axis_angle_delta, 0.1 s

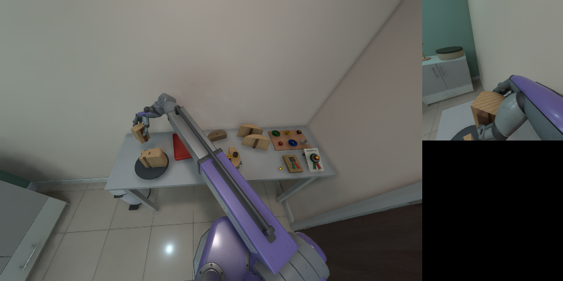R 375 720 233, -61 18 -77, 28 96 0, 63, tips 16 8 123, 21 85 123, 5 86 123, -13 84 120, -28 80 107. Base. Camera 27 198 789, 58 20 -79, 33 -94 0

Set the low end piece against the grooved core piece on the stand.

position: -1.7 0.0 0.0; rotation: 0.00 0.00 1.00 9.5; gripper: 4.9; thumb: 0.1 3.2 -0.6; index: -0.1 -1.9 -0.1; middle: 0.1 -1.1 -0.2; ring: 0.0 -0.4 0.0; little: 0.0 0.1 0.0
base: 0.0 0.0 0.0
